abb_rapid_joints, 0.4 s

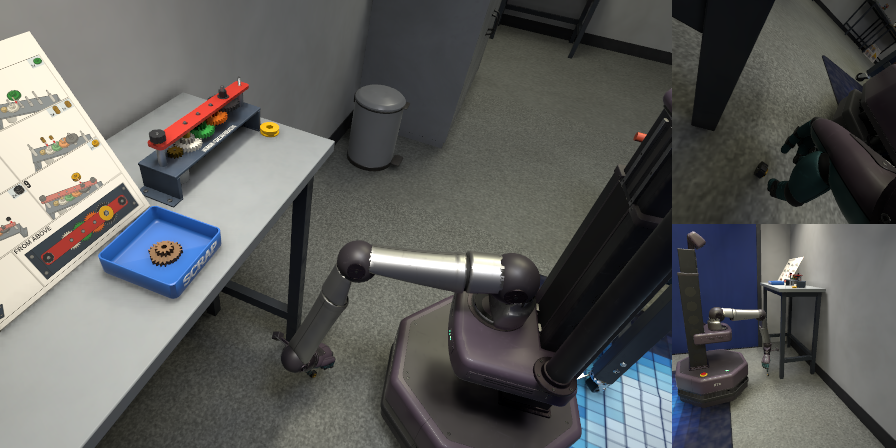R joints -6 95 17 65 -55 62 172, 479 30 71, -1 0 -100, -47 -88 1, 25, tips 15 19 125, 16 74 125, 6 44 75, -10 40 66, -21 39 60. Torso joints 212. Base. Camera 369 742 1357, 11 -73 -68, -96 -25 10
MoveAbsJ [-5.9,95.1,16.8,65.1,-55.0,61.8,171.6], vmax, fine, tool0;
g_MoveTo 24.5;
Set_thumb [15.1,19.2,124.7];
Set_index [15.5,73.9,124.9];
Set_middle [6.3,43.6,74.5];
Set_ring [-9.5,40.4,66.3];
Set_little [-21.2,39.2,60.1];
Set_torso [212.0];
Set_base [0.0,0.0,0.0];

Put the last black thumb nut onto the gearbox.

MoveAbsJ [-5.9,97.4,16.7,61.9,-54.1,62.0,171.3], vmax, fine, tool0;
g_MoveTo 24.7;
Set_thumb [15.3,18.9,124.5];
Set_index [15.6,74.3,124.8];
Set_middle [6.2,43.2,74.5];
Set_ring [-9.5,40.4,66.4];
Set_little [-20.7,39.4,59.8];
